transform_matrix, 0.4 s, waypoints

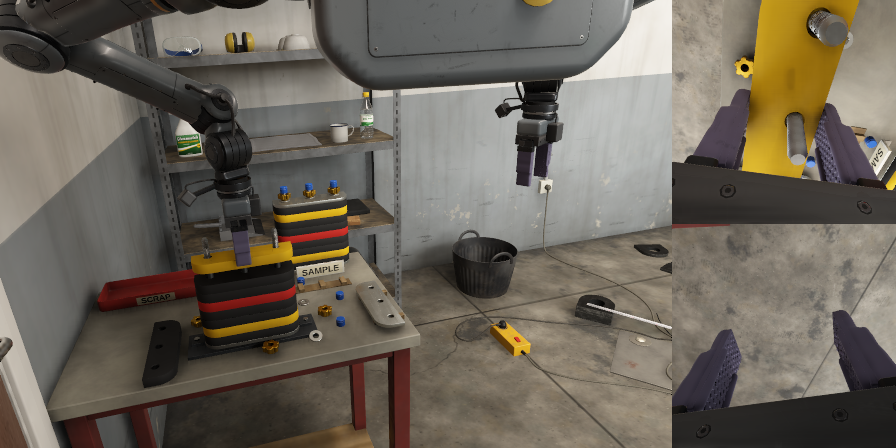R 360 -300 293, 0 0 -100, 65 -76 0, 76. L 280 323 200, 0 0 -100, 98 17 0, 53. Base. Camera -574 181 573, 93 -5 -36, -8 -100 -5
right matrix: 0.756 0.654 0.003 0.360 0.654 -0.756 0.002 -0.300 0.003 0.001 -1.000 0.293; gripper: 0.076
left matrix: -0.173 0.985 -0.004 0.280 0.985 0.173 0.002 0.323 0.002 -0.004 -1.000 0.200; gripper: 0.053
base: 0.000 0.000 0.000

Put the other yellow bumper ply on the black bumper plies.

right matrix: 0.756 0.654 0.003 0.360 0.654 -0.756 0.002 -0.300 0.004 0.001 -1.000 0.293
left matrix: -0.172 0.985 -0.005 0.280 0.985 0.172 0.001 0.323 0.002 -0.004 -1.000 0.179; gripper: 0.043
